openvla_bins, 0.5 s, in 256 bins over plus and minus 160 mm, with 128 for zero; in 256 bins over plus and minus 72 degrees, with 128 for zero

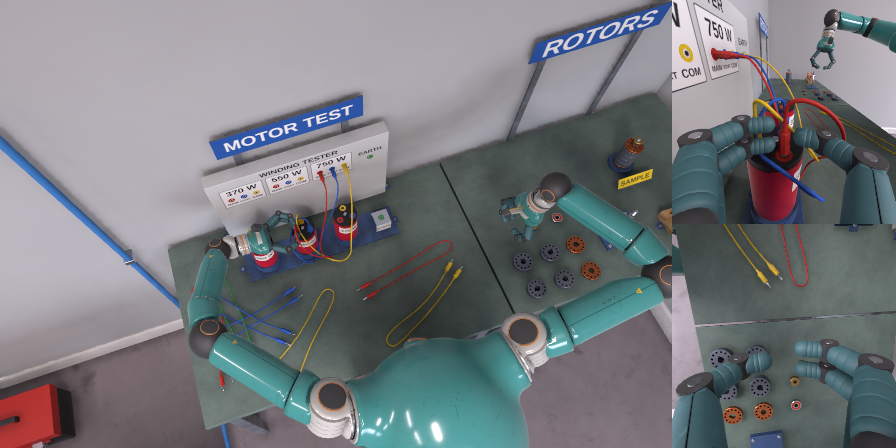R 479 5 1470, -17 39 91, -31 -89 33, 22, tips 0 -20 129, 12 19 130, -12 19 131. L -106 13 1519, 95 -27 17, 31 86 -41, 17, tips 0 18 129, 12 -17 131, -12 -16 130. Base. Camera 1548, -5 -43 -90

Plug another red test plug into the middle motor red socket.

128 128 128 128 128 128 45 128 128 128 128 128 128 128 128 128 128 127 126 128 128 128 35 128 127 128 128 128 128 128 128 128 128 128 128
